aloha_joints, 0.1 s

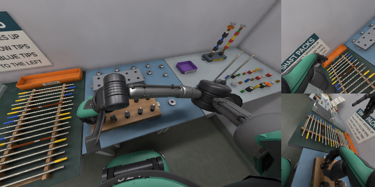R joints 69 22 -73 128 50 -77 25, 317 111 62, 3 -1 -100, 32 95 0, 20, tips 15 29 125, 24 64 126, 6 64 125, -10 43 56, -22 42 51. L joints 18 66 36 127 75 -104 22, 408 386 246, 0 0 -100, -100 0 0, 96, tips 15 12 123, 21 -106 124, 4 -106 125, -13 -107 122, -28 -104 102. Torso joints 186. Camera 165 -15 421, 57 -14 -81, -18 -98 4
[0.307, 1.155, 0.620, 2.221, 1.308, -1.815, 0.389, 1.00, 0.015, 0.012, 0.123, 0.021, -0.106, 0.124, 0.004, -0.106, 0.125, -0.013, -0.107, 0.122, -0.028, -0.104, 0.102, 1.198, 0.380, -1.282, 2.241, 0.871, -1.351, 0.429, 0.21, 0.015, 0.029, 0.125, 0.024, 0.064, 0.126, 0.006, 0.064, 0.125, -0.010, 0.043, 0.056, -0.022, 0.042, 0.051, 0.186]

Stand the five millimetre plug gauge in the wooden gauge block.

[0.307, 1.156, 0.619, 2.220, 1.308, -1.814, 0.389, 1.00, 0.015, 0.012, 0.123, 0.021, -0.106, 0.124, 0.004, -0.106, 0.125, -0.013, -0.107, 0.122, -0.028, -0.104, 0.102, 1.255, 0.377, -1.201, 2.235, 0.969, -1.400, 0.407, 0.34, 0.015, 0.021, 0.125, 0.024, 0.072, 0.126, 0.006, 0.072, 0.125, -0.010, 0.041, 0.060, -0.022, 0.041, 0.054, 0.186]
